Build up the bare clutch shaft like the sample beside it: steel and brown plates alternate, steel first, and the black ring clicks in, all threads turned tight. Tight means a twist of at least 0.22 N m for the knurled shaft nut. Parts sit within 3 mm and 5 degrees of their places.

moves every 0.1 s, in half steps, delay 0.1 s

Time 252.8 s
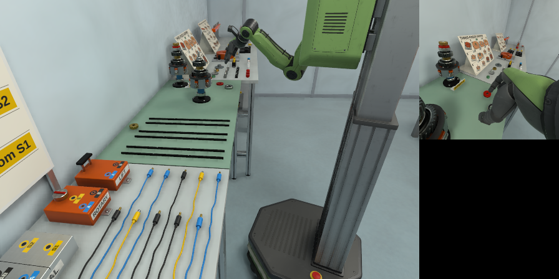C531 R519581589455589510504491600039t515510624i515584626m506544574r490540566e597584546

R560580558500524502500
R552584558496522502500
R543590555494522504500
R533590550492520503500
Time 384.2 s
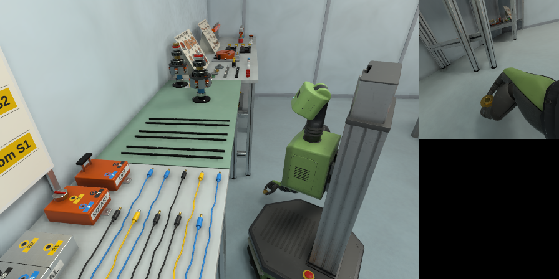C531 R585807578427568497496500600019t515523624i515568625m507545563r490543556e649723514

R500454500e504456500
R500448500e508452501
R500446498e510450501
R500448498e506452500
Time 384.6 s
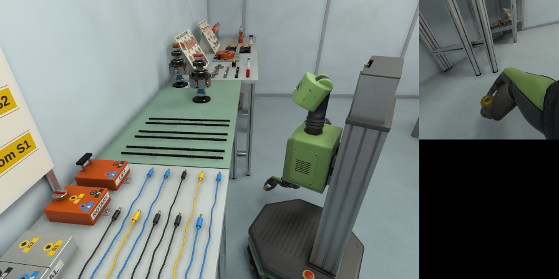C531 R584796578427568496496500600019t515523624i515568625m507545563r490543556e650714514

R500452500e502452500
R500452500e502454500
R500454500e500454500
R500452500e502454500
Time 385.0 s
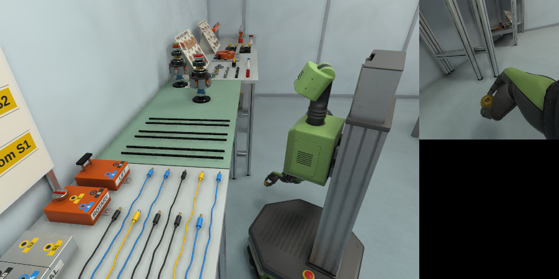C531 R584787578427568496495501600019t515523624i515568625m507545563r490543556e651704514

R500452500e502454500
R500450500e502454500
R500452500e502454500
R500454500e500454500
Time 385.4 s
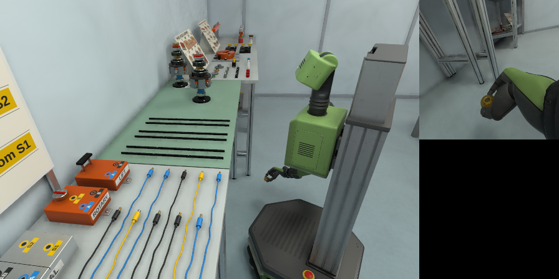C531 R584776578427568496495501600019t515523624i515568625m507545563r490543556e651694514

R500454500e500454500
R500452498e502454500
R500450498e504452500
R500454500e500454500
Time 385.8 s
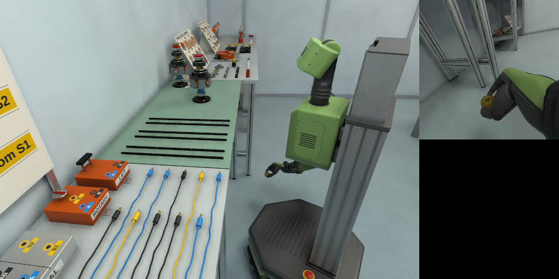C531 R584767578427568496495501600019t515523624i515568625m507545563r490543556e651684514

R500452500e502454500
R500454500e500454500
R500452500e502454500
R500452500e502454500
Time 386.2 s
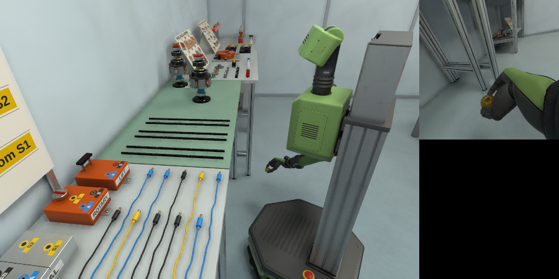C531 R585758578427568496495501600019t515523624i515568625m507545563r490543556e651675514

R500454500e502454500
R500454500e502454500
R500452500e502454500
R500450498e504452500
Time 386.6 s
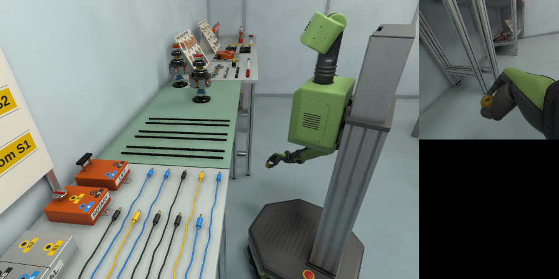C531 R584747578427568496495501600019t515523624i515568625m507545563r490543556e651665514

R500452500e502452500
R500452500e500454500
R500452500e502452500
R500452498e500454500
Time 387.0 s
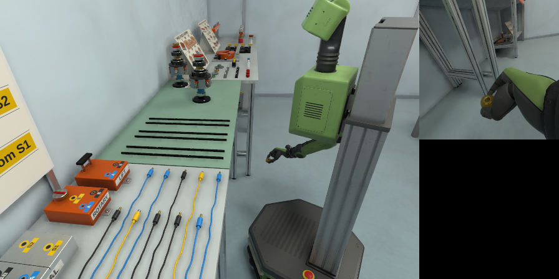C531 R584737578427568496495501600019t515523624i515568625m507545563r490543556e651655514

R500452500e500454500
R500452500e502452500
R500452500e500454500
R500450500e502452500
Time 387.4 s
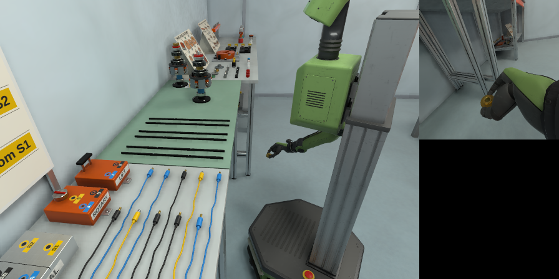C531 R584728578427568496495501600019t515523624i515568625m507545563r490543556e651645514

R500450500e502452500
R500452500e502452500
R500456498e498456500
R500460500e494458500
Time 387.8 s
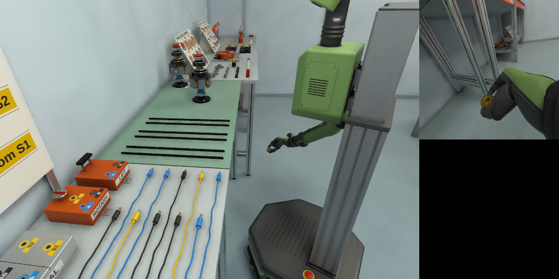C531 R585718578427568496495501600019t515523624i515568625m507545563r490543556e651636514

R500466500e490462499
R500474500e494470500
R500480500e498480500
R500488500e502488500
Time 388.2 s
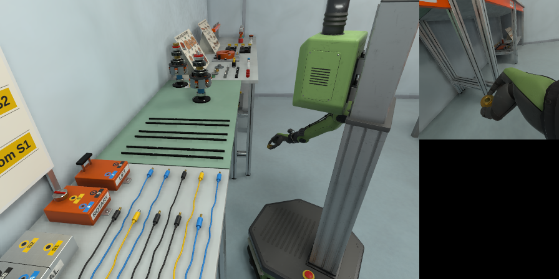C531 R585712578427568497496500600019t515523624i515568625m507545563r490543556e649628514

hold
R500498500
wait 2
R500496500
R500490500e500490500
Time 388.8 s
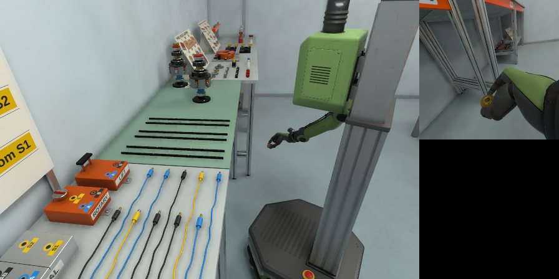C531 R585711578427568497496500600019t515523624i515568625m507545563r490543556e649626514

R500478500e500478500
R500464500e500466500
R500454500e506456500
R500442500e512450501
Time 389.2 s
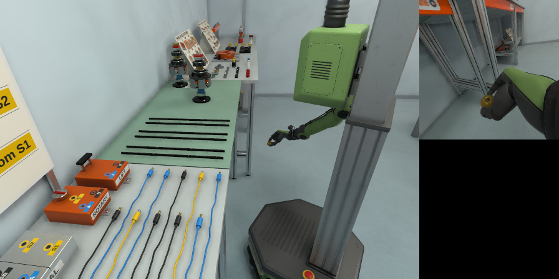C531 R584707578427568497496500600019t515523624i515568625m507545563r490543556e649623514

R500444498e510450501
R500450498e504452500
R500454498e500454500
R500450500e502452500
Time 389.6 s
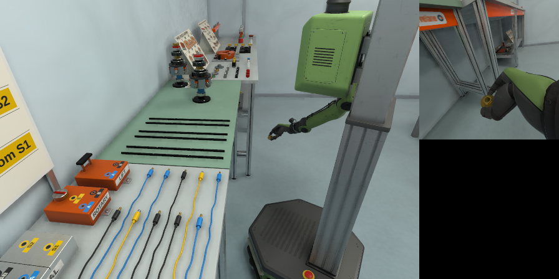C531 R585696578427568496495501600019t515523624i515568625m507545563r490543556e651612514

R500450500e500452500
R500452500e500454500
R500452500e502454500
R500454500e500454500
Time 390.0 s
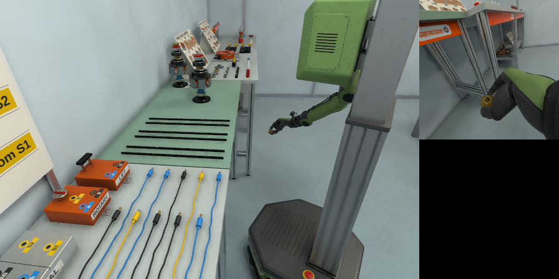C531 R585686578427568496495501600019t515523624i515568625m507545563r490543556e651602514

R500454500e500454500
R498456500e496456500
R498464500e490460499
R500480498e492476499
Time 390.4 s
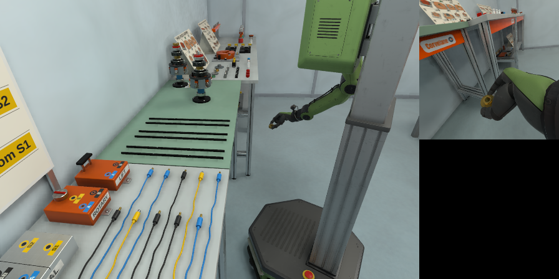C531 R584676578427568496496500600019t515523624i515568625m507545563r490543556e650593514

hold
hold
R500498502
hold
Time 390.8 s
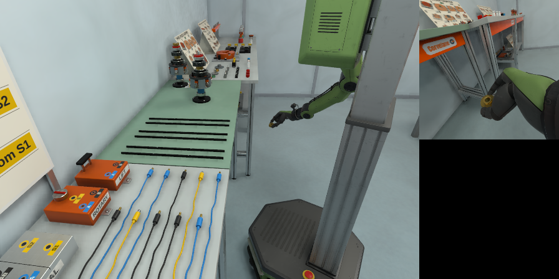C531 R584674578427568497496500600019t515523624i515568625m507545563r490543556e649590514

hold
R495482512506494496500
R488466527514490493500
R479446539521484489500
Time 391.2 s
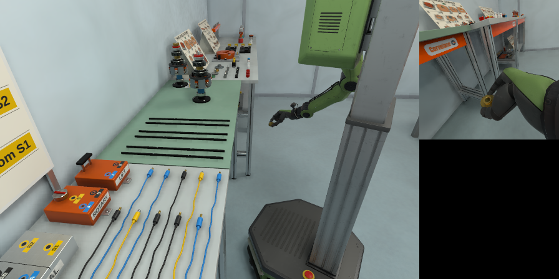C531 R584673579428569497495499600019t515523624i515568625m507545563r490543556e650590515

R475436542527480488500
R471428542529476486500
R469428538531476486500
R468430532531478486500
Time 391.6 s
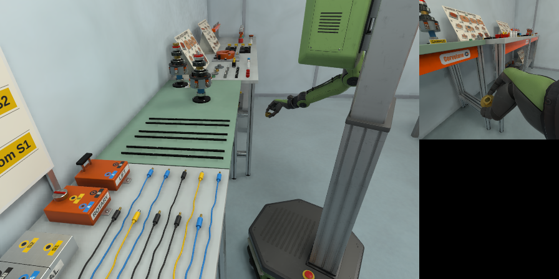C531 R579659588435576501478481596019t515523624i515568625m507545563r490543556e654585521

R466432528531478484500
R467434522531478484500
R467438516531478486500
R467440512531480486500
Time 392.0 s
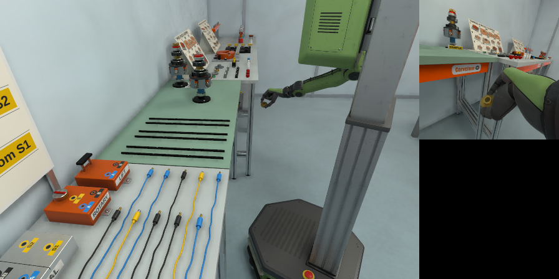C531 R573647594443582507462466586019t515523624i515568625m507545563r490543556e657581527

R465444510531480486500
R465446508531480484500
R468450506533482484500
R470452506533482484500
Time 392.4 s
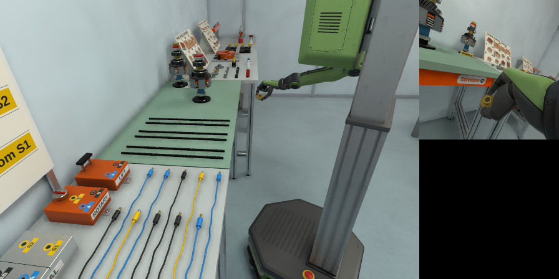C531 R566635596451585519444453568019t516523624i515568625m507545563r490543556e658578531

R470456506533482484500
R470460504533484484500
R472462504533484484500
R474466506533486484500
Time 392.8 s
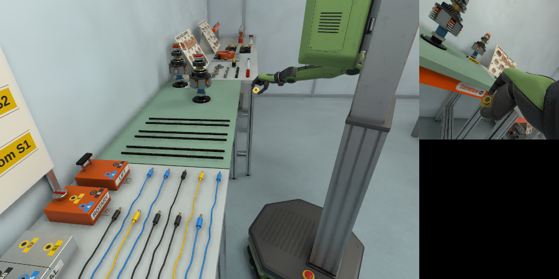C531 R560626598458584534431446549019t516523624i515568625m507545563r490543556e657577534

R473468508535486484500
R471472508535488484500
R471474508535488484500
R471476508535490482500
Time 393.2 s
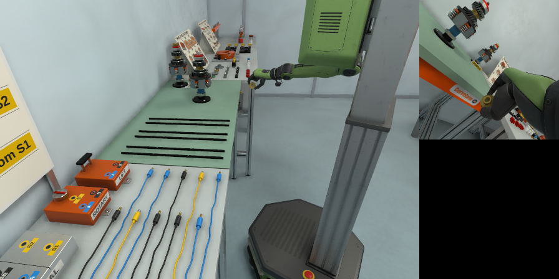C531 R555620601464578550421446528019t516523624i515568625m507545563r490543556e654578534

R473480510535490482500
R471480512535492482500
R471484512535492482500
R467486512535492482500
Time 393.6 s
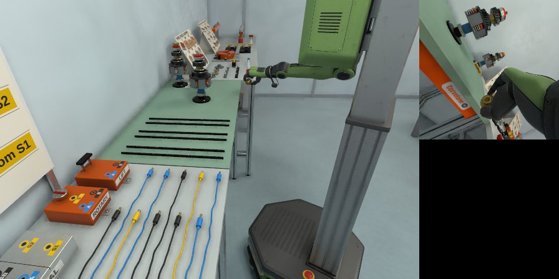C531 R550615604470568567413452510019t516523624i515568625m507545563r490543556e649582533

R465490512535494480500
R461492510535494480500
R457494507535494480500
R451496507535494480500
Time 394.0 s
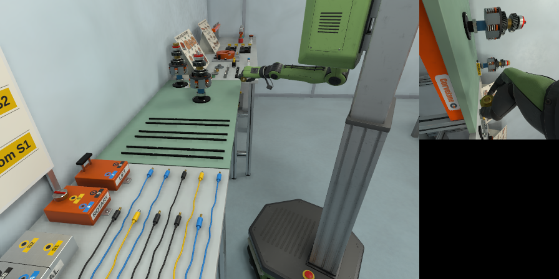C531 R542613607475553581407464495019t516523624i515568625m507545563r490543556e640587531

R446498504535494478500
R440502500533494478500
R432506494533494478500
R425510487533492478500
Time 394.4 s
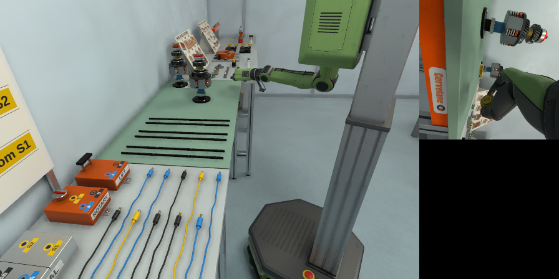C531 R531612608478535591403481484019t516523624i515568625m507545563r490543556e626593527

R419512483531492478500
R431518482523494483500
R449520483517494489500
R475516488
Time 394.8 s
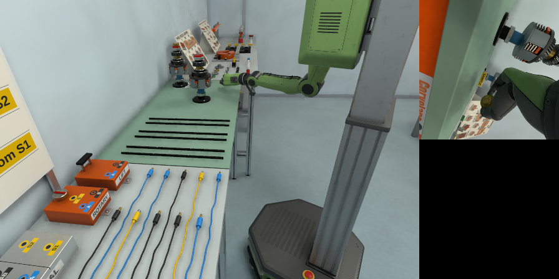C531 R517614606478521595403497478019t516523624i515568625m507545563r490543556e609596522

R490504493
hold
hold
R502512498
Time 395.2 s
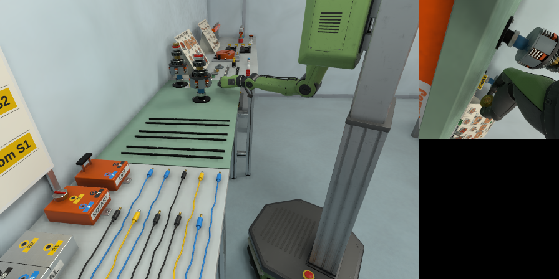C531 R514616604477518596403500476019t516523624i515568625m507545563r490543556e606596521

R502522498
R500526500
R498520500
R500516500
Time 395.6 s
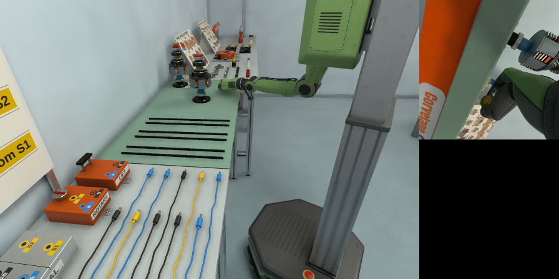C531 R514620604477518596403499476019t516523624i515568625m507545563r490543556e605596520

R500514498
R500510498
R500510500
hold
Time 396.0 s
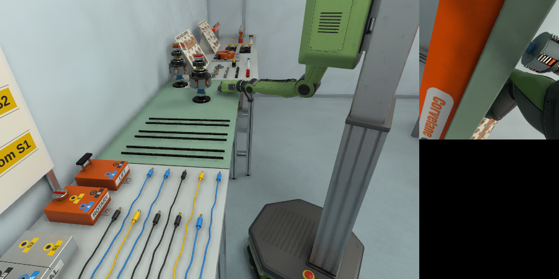C531 R514623604477518595403499476019t516523624i515568625m507545563r490543556e604596520

hold
R500500498500500498500
hold
hold
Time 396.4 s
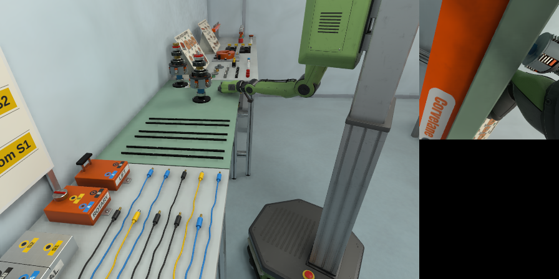C531 R514623604477518596403500476019t516523624i515568625m507545563r490543556e604596520

R500500500
hold
R500500502
hold
R498500502
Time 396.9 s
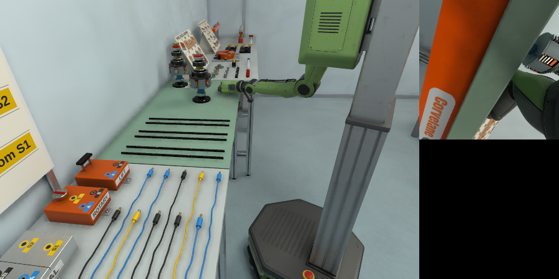C531 R514623604477518596403500476019t516523624i515568625m507545563r490543556e604596520

hold
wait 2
Rt500511498i502489498
Rt501500500i500499500
Rt500498500i500501500
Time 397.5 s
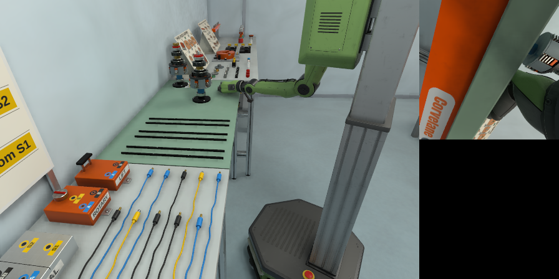C531 R514623604477518596403500476019t516522624i515568625m507545563r490543556e604596520

Rt500497500i500502500
Rt500497500i500504500
R500500500t500497500
Rt500499500i500504500m500499503r500499502
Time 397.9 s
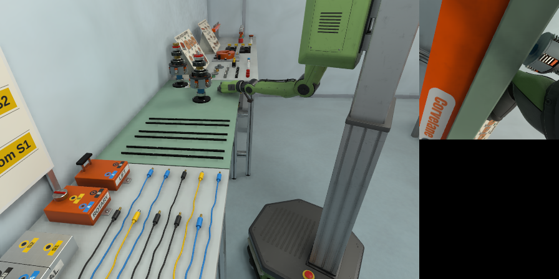C531 R514623605477518596403500476024t516519624i515571625m507545563r490543556e604596520

Rm500498507r500499505
Rt499500500m500499508r500497506
Rt499500500m500499507r500498506
Rt499496500i500504500m499500505r500499505
